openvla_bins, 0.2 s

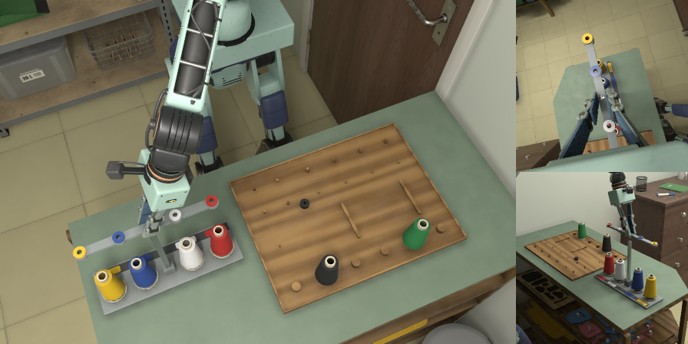R -214 99 1015, -32 58 74, -39 -80 45, 17. Base. Camera 1221, -2 -48 -87

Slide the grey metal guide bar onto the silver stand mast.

128 129 132 128 128 128 0 128 128 128
